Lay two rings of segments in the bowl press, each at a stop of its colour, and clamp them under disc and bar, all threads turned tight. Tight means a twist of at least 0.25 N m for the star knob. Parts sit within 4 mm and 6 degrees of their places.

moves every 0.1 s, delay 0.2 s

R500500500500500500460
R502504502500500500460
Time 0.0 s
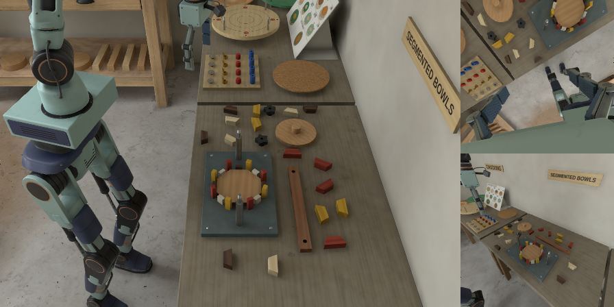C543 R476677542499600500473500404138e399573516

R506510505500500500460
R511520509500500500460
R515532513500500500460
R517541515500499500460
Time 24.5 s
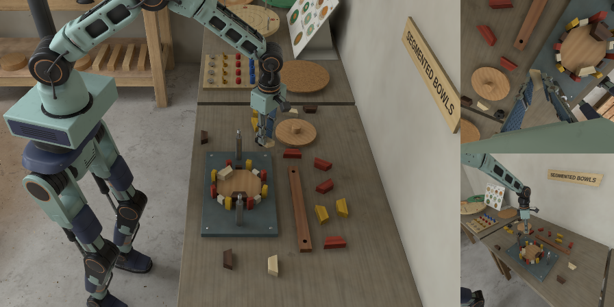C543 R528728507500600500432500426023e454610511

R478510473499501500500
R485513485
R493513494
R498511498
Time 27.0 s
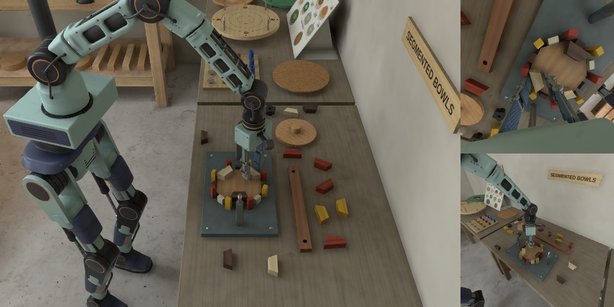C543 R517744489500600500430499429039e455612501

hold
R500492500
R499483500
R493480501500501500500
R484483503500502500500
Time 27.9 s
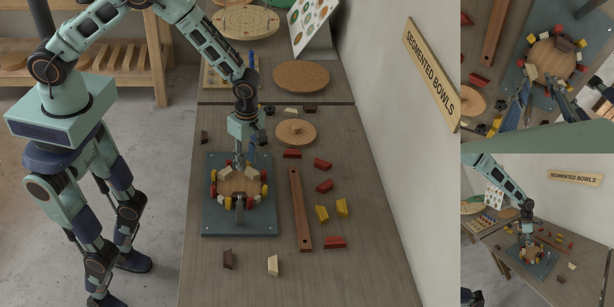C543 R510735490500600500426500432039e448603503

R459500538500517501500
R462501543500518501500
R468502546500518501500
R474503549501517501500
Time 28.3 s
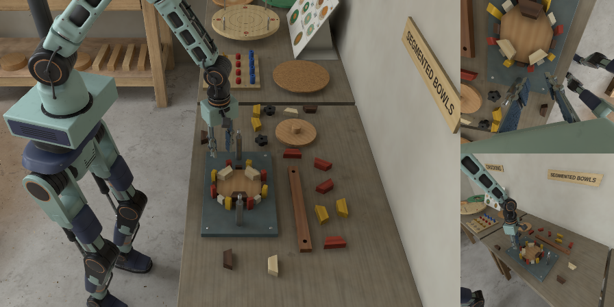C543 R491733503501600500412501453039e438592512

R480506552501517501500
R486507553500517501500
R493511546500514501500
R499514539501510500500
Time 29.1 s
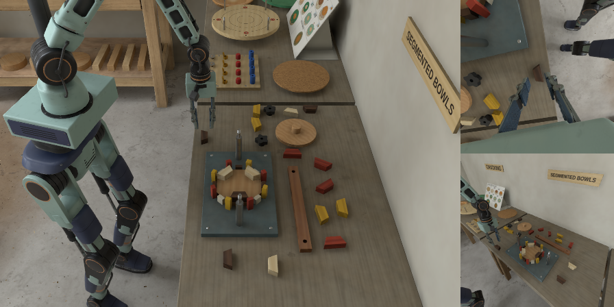C543 R477740540500600499400500493039e433593537

R500503500
hold
hold
hold
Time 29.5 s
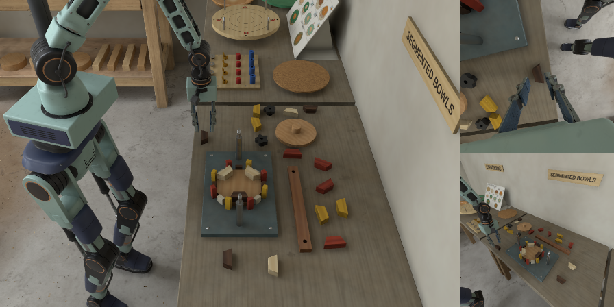C543 R477744540500600500400500493039e436596538

hold
R500506499
R499513499500501500500
R499517499
R500516500
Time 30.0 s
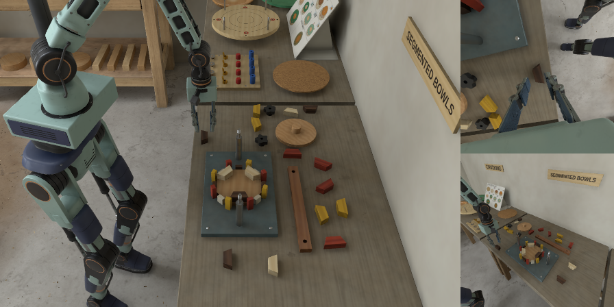C543 R477745540500600500400500493039e437596537

R500512500
R500507500
hold
hold
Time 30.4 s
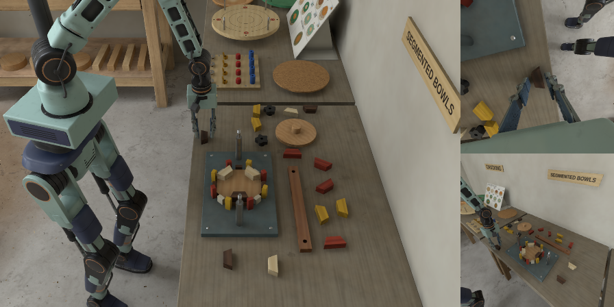C543 R477751540500600500400500494039e441601538

R500500500500500500473
hold
hold
hold
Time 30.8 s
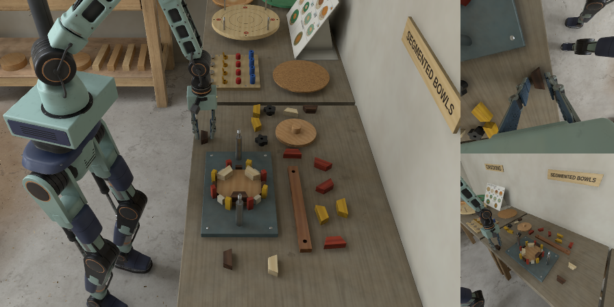C543 R477752540500600500400500494037e441601538

hold
hold
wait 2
R500492500
R501483499
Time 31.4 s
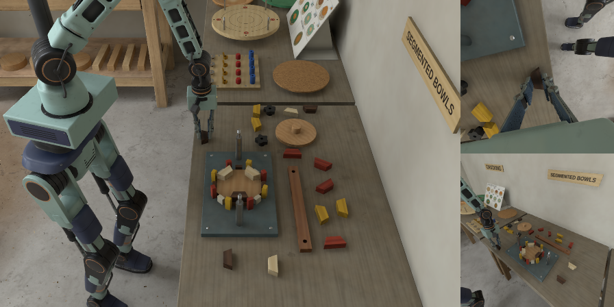C543 R477752540500600500400500494023e442601538

R501474494
R503469487
R506469474
R509473462500501500500
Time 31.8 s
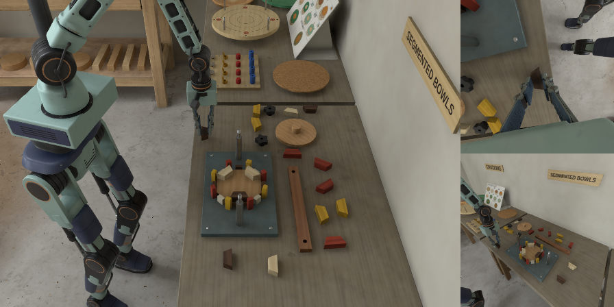C543 R477745539500600500400500494023e437597537

R511480455
R512484453500502501500
R512487450
R512490450499501500500e503498473
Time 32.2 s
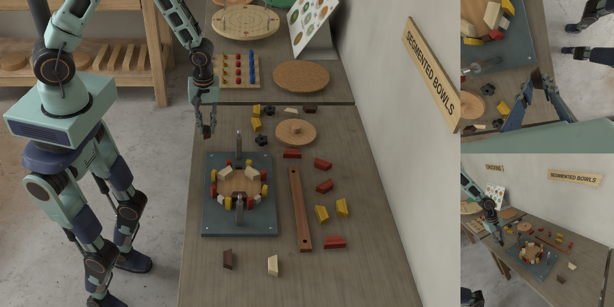C543 R481734525501600500400501495023e433590528

R512492449e504500473
R513493449499501499500
R512496450500501500500
R512499451500502500500
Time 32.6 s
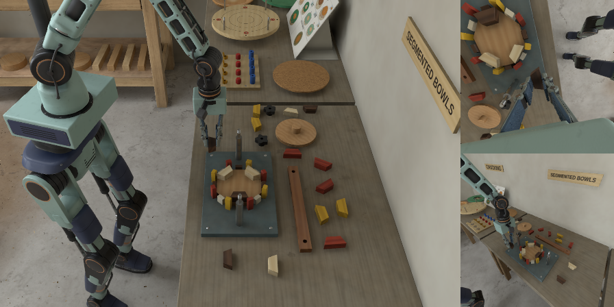C543 R486729503500600500400500497023e434589516

R510505459
R507510469
R504514482
R502515494
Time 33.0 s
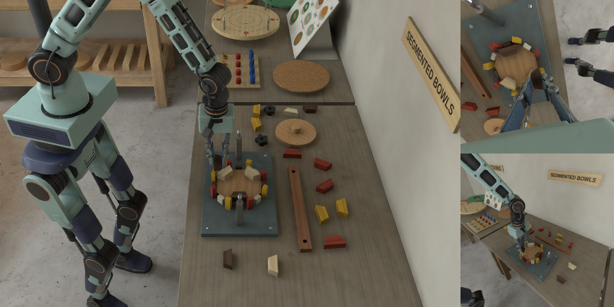C543 R492729483500600501400500499023e438592506

R501511500
R500506501
R500502500
R500501500
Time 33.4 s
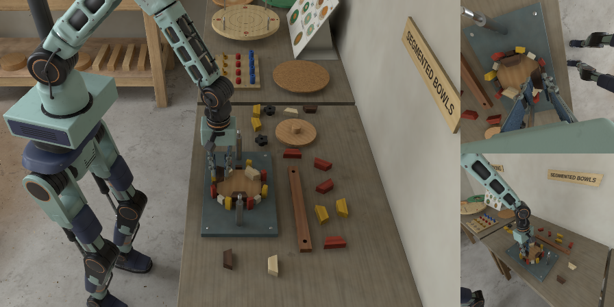C543 R493734478500600500400500499023e442596503

hold
hold
hold
R500505500
R499509500500501500500
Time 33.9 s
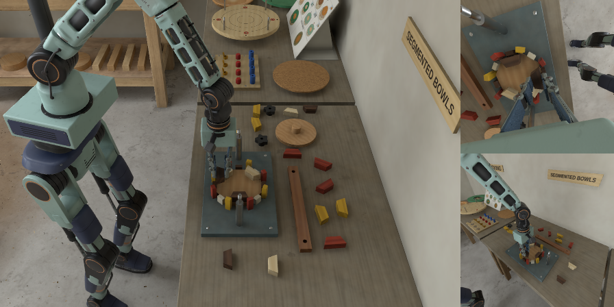C543 R493735478500600500400500499023e443597503

R500512500
R501513500
R501513500
R500511500
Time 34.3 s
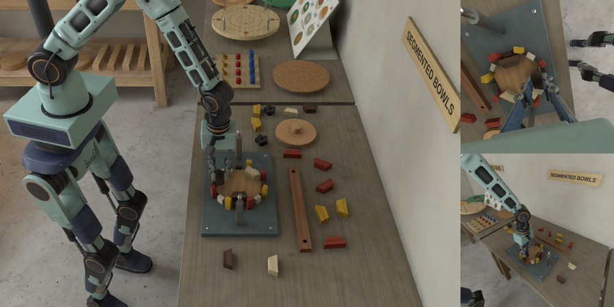C543 R493738478500600500400500499023e445599502

R500508500
R500504500
hold
R499501501
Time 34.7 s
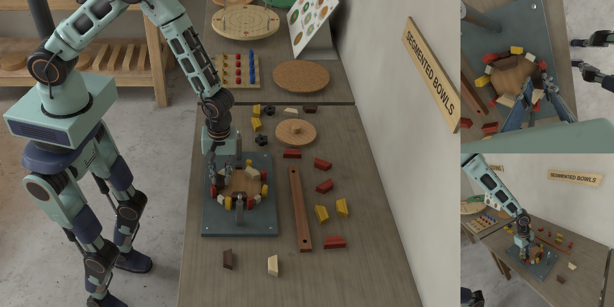C543 R493743478500600500400500499023e447602501

hold
R500500500
R500500500500500500516
hold
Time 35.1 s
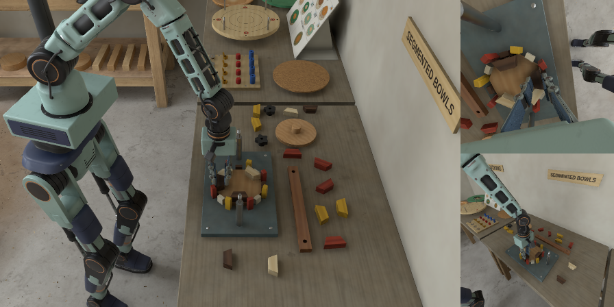C543 R493744479500600500400500499023e447602501

hold
hold
hold
hold
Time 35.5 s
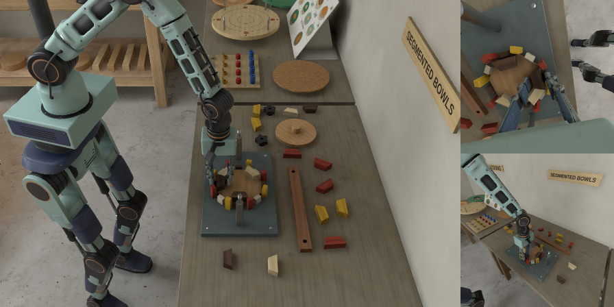C543 R493744479500600500400500499039e447602501

R500492500
R500484499
R497481495
R495482489
R493485475
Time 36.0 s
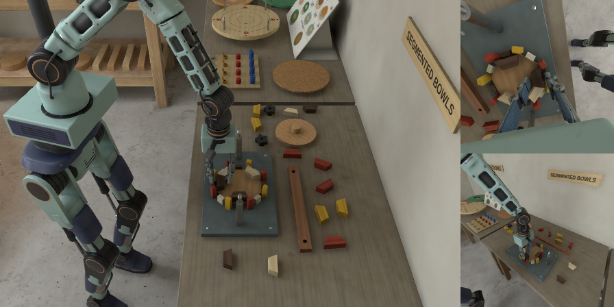C543 R493740478500600500400500499039e445600502

R492490461
R493494453
R496497448500499500500
R499499447
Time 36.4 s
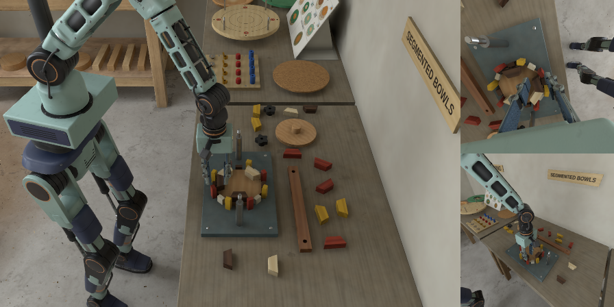C543 R490734468500600500400500499039e442596497

R503501446
R506503448499500500500
R508504449
R512506450
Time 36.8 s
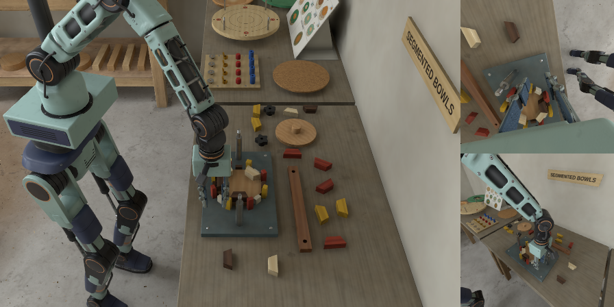C543 R490733446500600501400500499039e442601485

R514508452
R515511462499499500500
R514514472
R510517485
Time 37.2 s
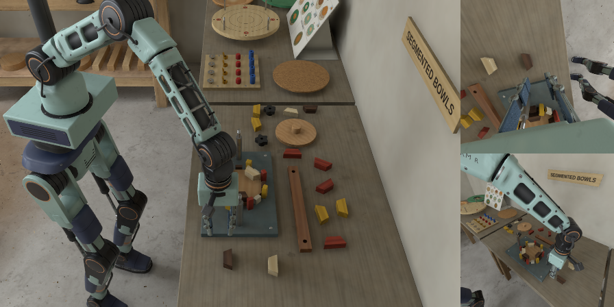C543 R495736424500600501400500499039e446612473

R504517494
R501511499
R500506500
hold
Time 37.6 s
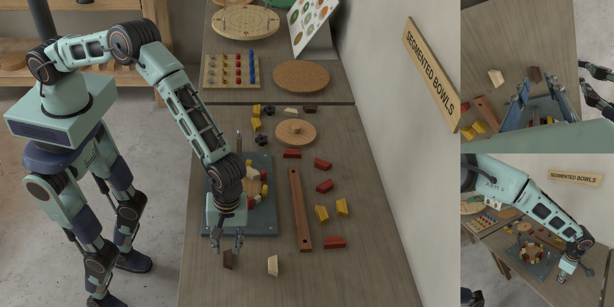C543 R500743416499600500400499498039e449622467

R500501501
hold
hold
hold
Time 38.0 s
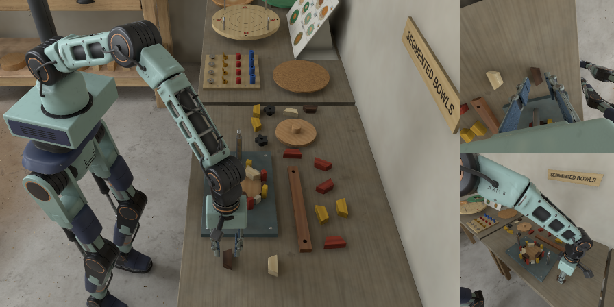C543 R500744416500600500400500498039e449623467

R501506501
R501513502
R501518502500499500500
R501517501
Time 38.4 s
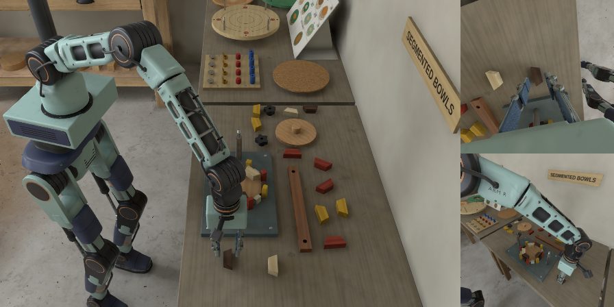C543 R500746417500600500400500498039e450623467

R500512500
R500507500
hold
hold
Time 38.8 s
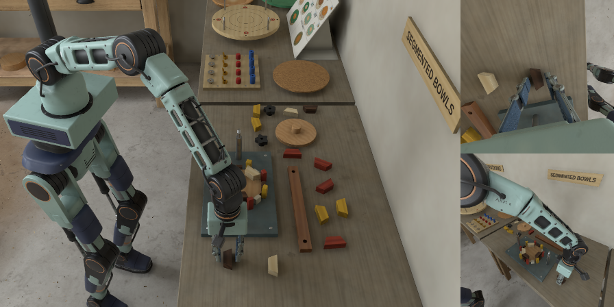C543 R500752417500600500400500497039e451628466

R500500500500500500473
hold
hold
hold
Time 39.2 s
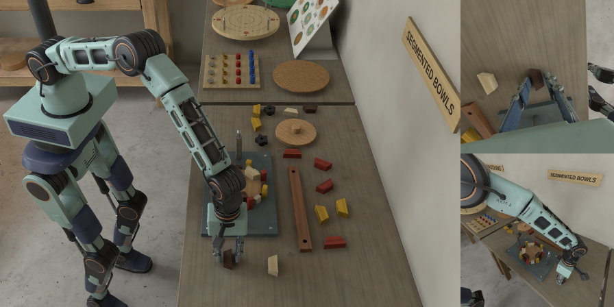C543 R500752417500600500400500497032e451628466

hold
hold
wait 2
R500492500
R499483501
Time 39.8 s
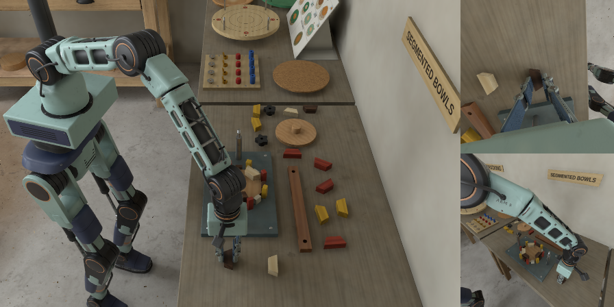C543 R500752417500600500400500497023e451628466

R494474507
R487472516
R483472527
R480475538
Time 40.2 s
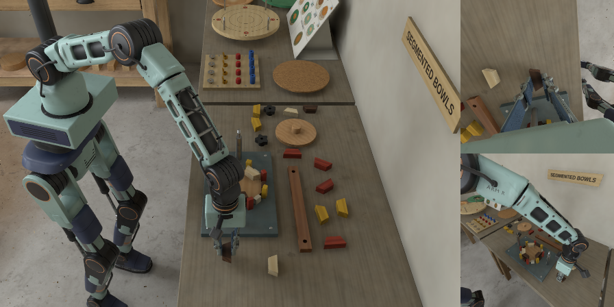C543 R498744419500600499400500497023e450622468

R484480547
R489484550501501501500
R497487552
R505488551
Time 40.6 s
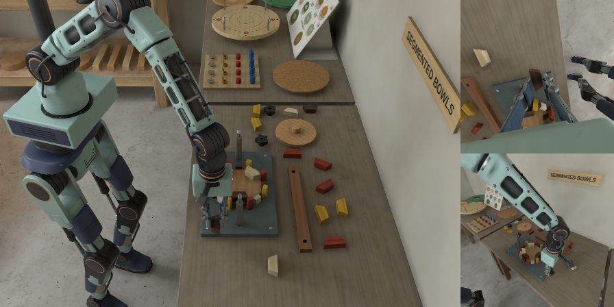C543 R491734436501600499400501497023e444606479

R513490549
R520492549
R528494545
R536496540
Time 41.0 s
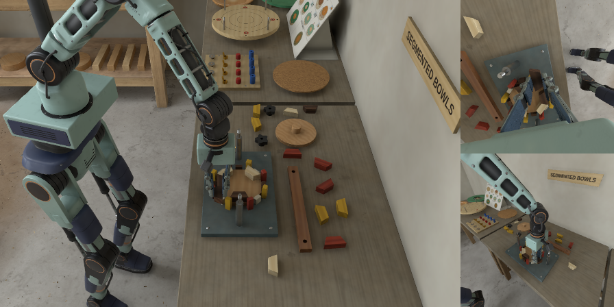C543 R493729458500600499400500498023e441598492

R541499534501501500500
R544502528
R541506519
R535510511
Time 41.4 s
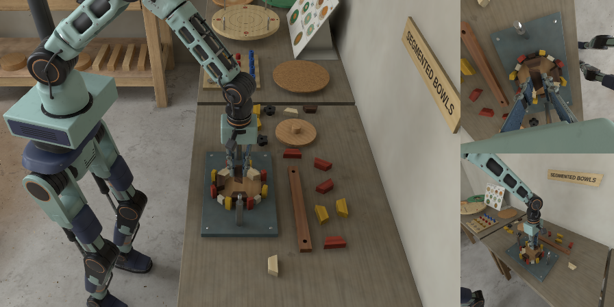C543 R509728474499600500400499499023e446601502

R522513505
R510514501
R503510500
R500506500
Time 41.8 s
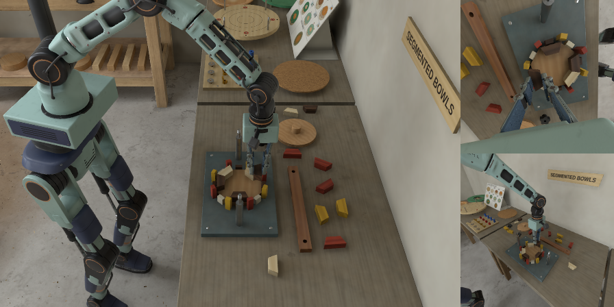C543 R521733479499600500400499499023e454611504

R500502500
R500501500
hold
hold
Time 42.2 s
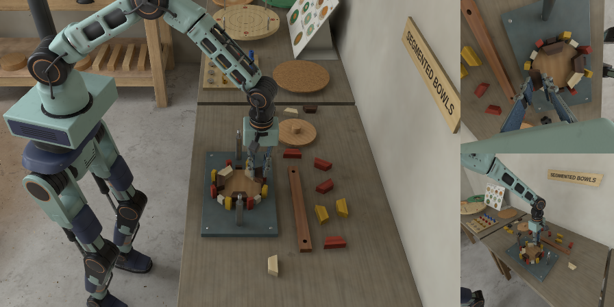C543 R522735479500600500400500499023e456612504

hold
R499505499
R499510499
R499513500
R499513501
R499512501
